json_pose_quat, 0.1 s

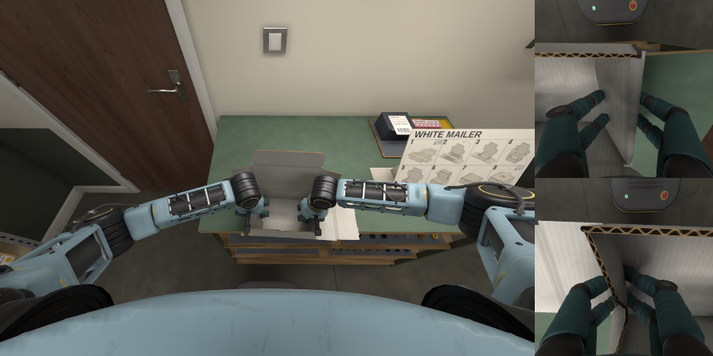R 377 -147 868, 8 0 -100, 2 100 0, 0, tips 18 -7 130, 19 5 130, -19 4 130, -19 -8 131. L 388 52 894, 16 -1 -99, 6 100 0, 36, tips 18 20 131, 19 -32 131, -19 -29 132, -19 21 131. Base. Head 0 58. Camera 120 0 1539, 53 0 -85, 0 -100 0
{"right": {"position": [0.377, -0.147, 0.868], "rotation": [0.041, 0.008, 0.999, 0.002], "gripper": 0.000, "thumb": [0.018, -0.007, 0.130], "index": [0.019, 0.005, 0.130], "middle": [-0.019, 0.004, 0.130], "ring": [-0.019, -0.008, 0.131]}, "left": {"position": [0.388, 0.052, 0.894], "rotation": [0.080, 0.029, 0.996, -0.002], "gripper": 0.036, "thumb": [0.018, 0.020, 0.131], "index": [0.019, -0.032, 0.131], "middle": [-0.019, -0.029, 0.132], "ring": [-0.019, 0.021, 0.131]}, "base": [0.000, 0.000, 0.000], "head": [0.001, 1.013]}

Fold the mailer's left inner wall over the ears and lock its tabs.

{"right": {"position": [0.376, -0.147, 0.862], "rotation": [0.043, 0.007, 0.999, 0.001], "thumb": [0.019, 0.018, 0.113], "index": [0.019, -0.032, 0.100], "middle": [-0.019, -0.031, 0.100], "ring": [-0.019, 0.029, 0.101]}, "left": {"position": [0.390, 0.056, 0.888], "rotation": [0.108, 0.029, 0.994, -0.001], "gripper": 0.031, "thumb": [0.018, 0.015, 0.131], "index": [0.019, -0.032, 0.132], "middle": [-0.019, -0.028, 0.131], "ring": [-0.019, 0.016, 0.131]}, "head": [0.002, 1.013]}
